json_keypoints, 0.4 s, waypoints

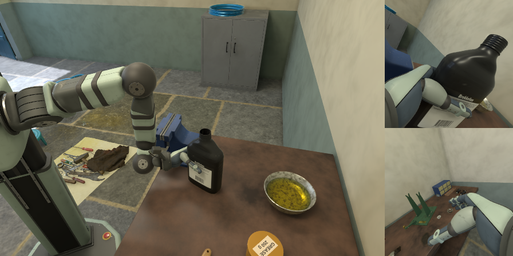R 476 -34 384, 29 85 -44, 94 -33 -1, 81, tips 13 -10 103, 18 89 104, 3 90 105, -11 90 102. L 255 640 98, 74 67 -7, 67 -74 -1, 61, tips 15 12 103, 19 -61 107, 3 -61 105, -13 -61 104. Camera 755 417 644, -75 27 -60, 35 93 -2
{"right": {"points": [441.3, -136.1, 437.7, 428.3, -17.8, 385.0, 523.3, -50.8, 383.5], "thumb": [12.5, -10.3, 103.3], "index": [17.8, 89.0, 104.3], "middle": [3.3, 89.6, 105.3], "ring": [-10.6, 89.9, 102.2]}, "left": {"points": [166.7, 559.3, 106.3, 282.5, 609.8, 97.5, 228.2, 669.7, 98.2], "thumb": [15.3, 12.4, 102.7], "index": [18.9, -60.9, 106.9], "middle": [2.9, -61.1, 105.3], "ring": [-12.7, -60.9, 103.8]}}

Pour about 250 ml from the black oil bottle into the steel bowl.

{"right": {"points": [441.6, -135.8, 437.5, 428.6, -17.4, 384.9, 523.6, -50.5, 383.5]}, "left": {"points": [162.5, 554.5, 106.3, 282.5, 600.0, 97.0, 220.2, 669.3, 97.8], "thumb": [12.7, 11.8, 102.8], "index": [17.4, -73.9, 104.4], "middle": [3.8, -78.4, 104.5], "ring": [-11.3, -73.1, 101.8]}}
